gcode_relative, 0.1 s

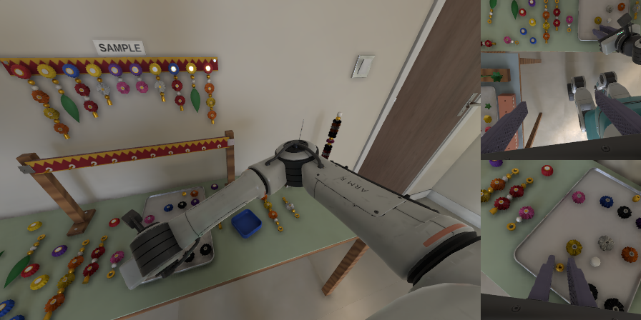R 450 64 29, 47 17 -86, 34 -94 0, 24. L 260 267 378, 0 0 -100, 0 -100 0, 128. Head -26 33. Camera 150 -38 507, 75 -36 -55, -43 -90 0

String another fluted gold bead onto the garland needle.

T1 G91 G1 X0.0 Y0.0 Z-1.1 A0.0 B0.0 C0.0 S20.8
